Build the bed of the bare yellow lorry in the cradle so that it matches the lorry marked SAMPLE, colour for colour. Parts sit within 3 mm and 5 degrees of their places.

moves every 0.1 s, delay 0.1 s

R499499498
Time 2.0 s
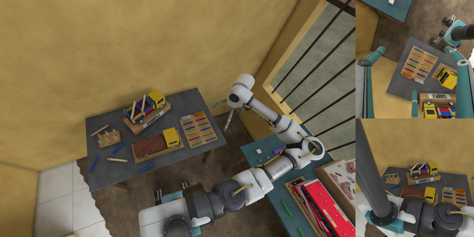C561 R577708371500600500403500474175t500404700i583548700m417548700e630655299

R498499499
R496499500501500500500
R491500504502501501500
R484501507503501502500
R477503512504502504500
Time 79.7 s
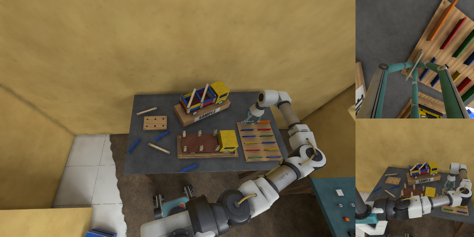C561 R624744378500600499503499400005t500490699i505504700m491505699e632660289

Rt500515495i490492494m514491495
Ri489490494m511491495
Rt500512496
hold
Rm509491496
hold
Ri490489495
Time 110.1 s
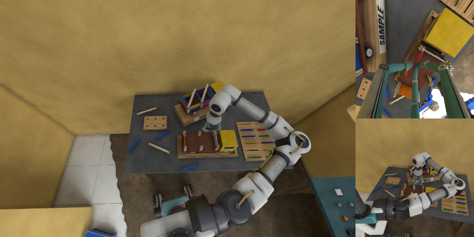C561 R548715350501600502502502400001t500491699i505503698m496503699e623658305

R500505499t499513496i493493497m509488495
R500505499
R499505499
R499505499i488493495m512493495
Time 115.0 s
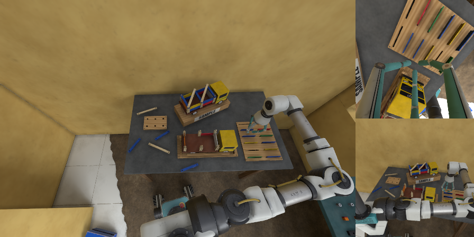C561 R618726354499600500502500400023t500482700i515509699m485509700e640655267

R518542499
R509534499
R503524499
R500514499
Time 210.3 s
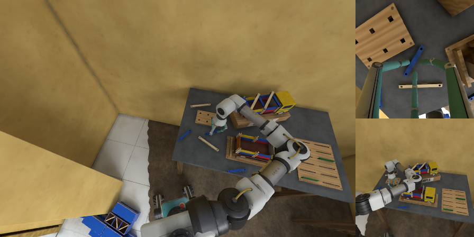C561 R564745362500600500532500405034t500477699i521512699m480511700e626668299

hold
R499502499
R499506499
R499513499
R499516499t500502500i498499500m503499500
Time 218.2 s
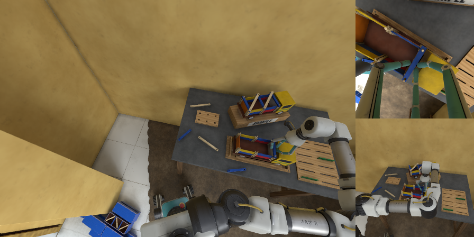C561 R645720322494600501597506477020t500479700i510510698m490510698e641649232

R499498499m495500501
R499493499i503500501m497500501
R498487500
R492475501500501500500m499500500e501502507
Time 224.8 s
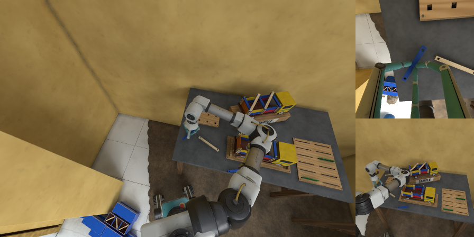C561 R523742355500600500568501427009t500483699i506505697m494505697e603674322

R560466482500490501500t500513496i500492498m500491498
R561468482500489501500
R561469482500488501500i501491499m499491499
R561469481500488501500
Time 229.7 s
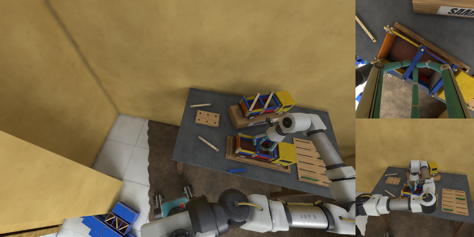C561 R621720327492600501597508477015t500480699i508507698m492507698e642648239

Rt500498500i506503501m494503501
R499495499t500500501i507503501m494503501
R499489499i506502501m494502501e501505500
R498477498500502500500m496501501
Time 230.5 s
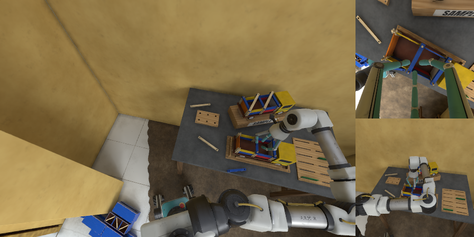C561 R619708326493600501595507469031t500478700i518511699m481511699e642649239

R476490473498523499500
R475504472498523499500i501500500m499500500e497497479
R476513472498524499500e497499478
R477518474498524499500
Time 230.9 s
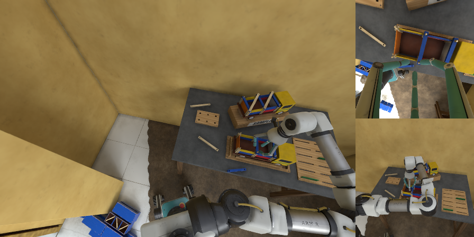C561 R612705318495600501583505445034t500477700i520512700m480511699e641646234

R478521475499524499500
R479523476499524499500
R479525476499524499500
R480526478499524499500
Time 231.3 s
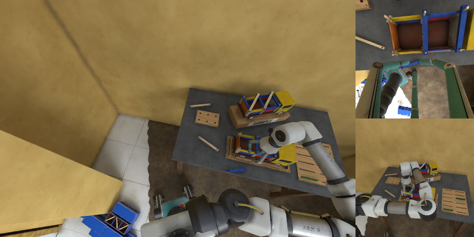C561 R605713309497600501564503423034t500477700i520512700m480511700e640645227

R481527479499524499500e497499486
R482529480499524499500
R483530481499524499500
R484532483499523499500
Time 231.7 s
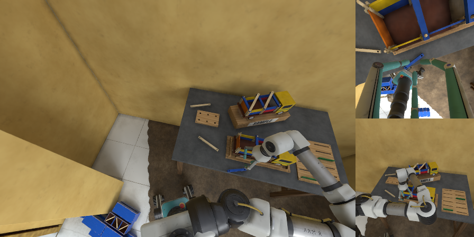C561 R599723302498600500540501408034t500477700i520512700m480511700e639644223

R486535484500523499500
R488538487500520499500e500501503
R490540489500516499500e502503506
R493536493500510499500e503505509
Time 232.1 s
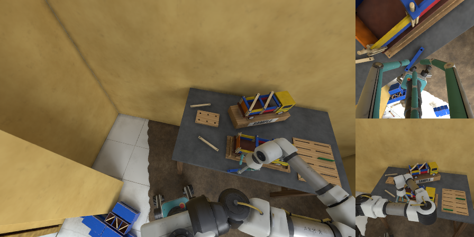C561 R595736297500600500515500401034t500477700i520512700m480511700e639643222

R496527496
R498516498500502500500
R499507499500501500500
hold
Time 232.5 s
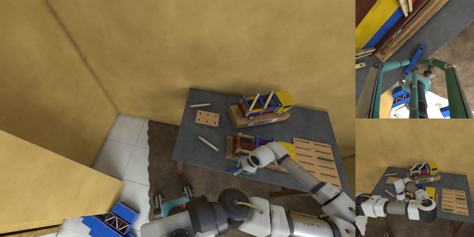C561 R594745296500600500508500400034t500477700i520512700m480511700e640644225

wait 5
R499499500
hold
hold
R498503500
R498507500
R498513500
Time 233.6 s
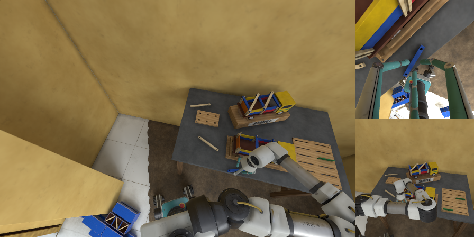C561 R594746296500600500508500400034t500477700i520512700m480511700e640645226

R498517500t500504500i497498500m503499500
R499515500t500506500i492496500m507496500
R499511500t500506500i495497500m509495500
R499505500t500506500i495497500m504497500
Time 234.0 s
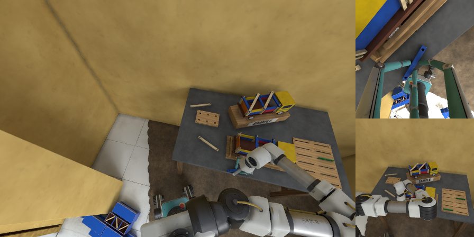C561 R594751296500600499508499400023t500482700i515509700m485509700e641645229

R499502499t500502499i498499499
Rt500506498i493496498m505496498
R499501498500500500500t500510496i488493495m511493495
R499501499t500512496i488492495m513492494
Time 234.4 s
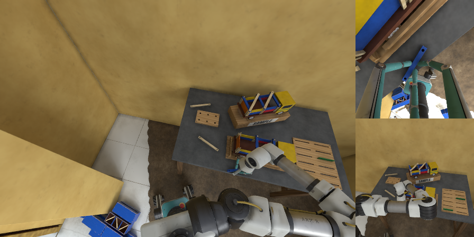C561 R594752297500600500508500400016t500484699i511508699m488507699e641645230

Ri494492497m508492496
Ri498492499m503492499
Ri494493497m506493498
hold
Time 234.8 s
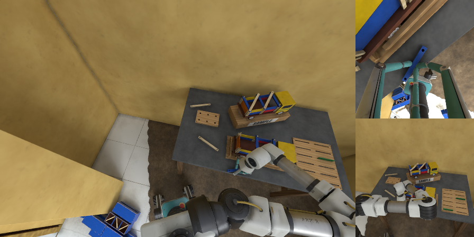C561 R594752297500600500508500400009t500485699i506507697m494507697e641645229

hold
R499493499
R499485500500499500500e498500492
R499470501500495500500e497499486
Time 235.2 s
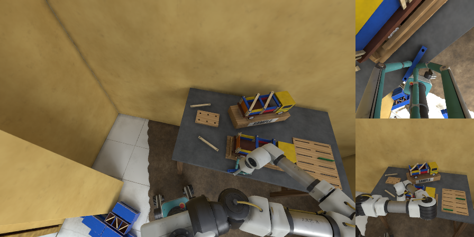C561 R594751297500600500508500400009t500485699i505507697m495507697e641645229

R499458501500490500500e496498482
R499454502500485500500
R499456502500481500500
R499460504500478501500
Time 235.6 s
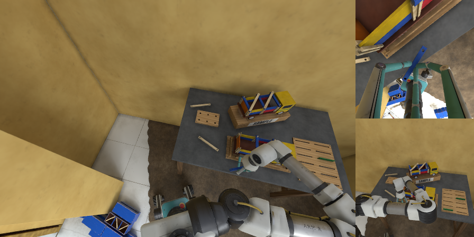C561 R594738297500600500520500402009t500485699i505507697m495507697e640644224

R500462506500476501500
R500463508500476501500e500502501
R500464510500476501500e502505504
R500465512500477501500e503506509
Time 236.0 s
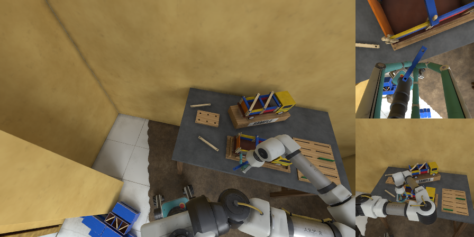C561 R594725300499600500546501411009t500485699i505507697m495507697e639643223

R500466515500477500500
R500469519500477500500
R500472523500477501500
R501478527501476501500
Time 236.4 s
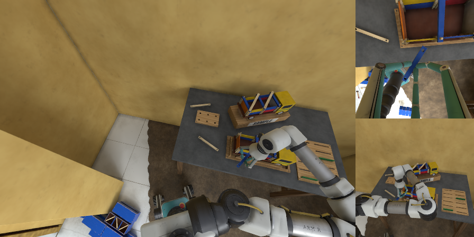C561 R594714305498600500569501427009t500485699i505507697m495507697e640645228

R501482530501476501500
R502488533501477500500
R502493535501477500500
R502497538501477500500
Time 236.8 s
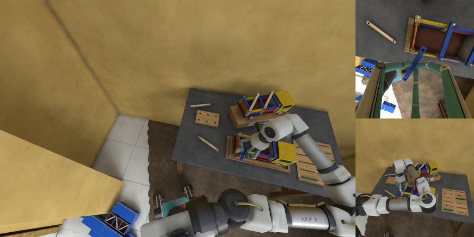C561 R595709316497600500586503449009t500485699i505507697m495507697e642646238

R502500539501478501500e501510536
R502504539501482501500e500511535
R501508535501487500500
R501511524
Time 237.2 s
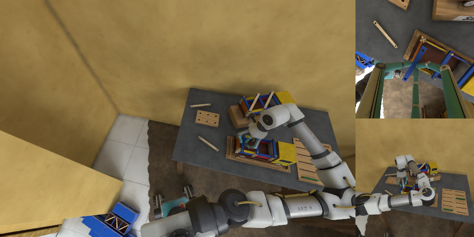C561 R596710329495600500596504472009t500485699i505507697m495507697e642649251

R500511512501497499500
R499507504501499500500
R499503500
hold
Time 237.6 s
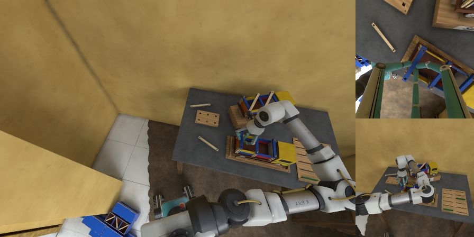C561 R596713334496600500597504476009t500485699i505507697m495507697e642651257

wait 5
R499498498
hold
hold
hold
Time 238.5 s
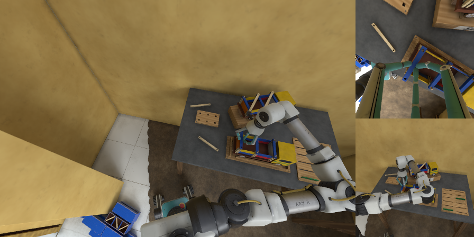C561 R596714334496600500597504476009t500485699i505507697m495507697e642651256

hold
R500500499
R500502499499499500500
R500504499
R499505499
R499505499
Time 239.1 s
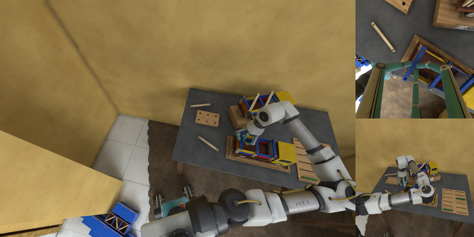C561 R596714334496600499597504477009t500485699i505507697m495507697e642651257

R499505499
R499505499
R499505499
R499505498
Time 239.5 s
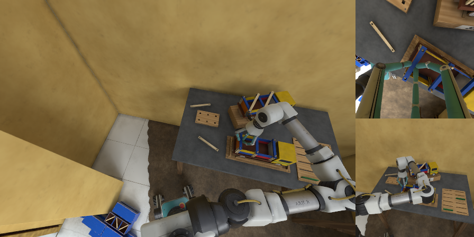C561 R596717334496600499597504477009t500485699i505507697m495507697e642651257

R499505498
R499505498
R499505499
R499503499
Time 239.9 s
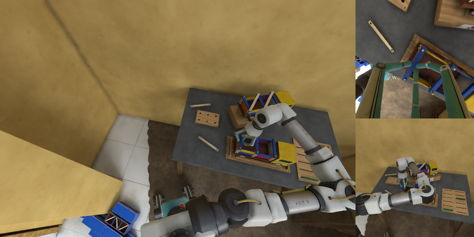C561 R596719334496600499597504477009t500485699i505507697m495507697e642650256

hold
hold
Rt500508498i496495498m504495498
R499499499t500503499i499498499m501498499
Rt500499500i501500500m499500500
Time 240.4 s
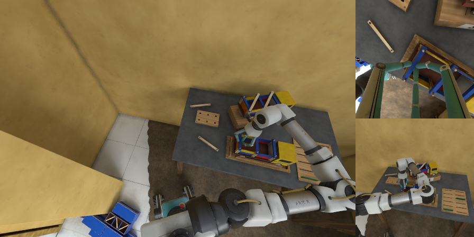C561 R596720334496600499597504477009t500485699i505507697m495507697e642650256

Rt500499500i501501500m499501500
Rt500498500i502501500m498501500
Rt500498500i502501500m498501500
Rt500496500i504501500m496501500
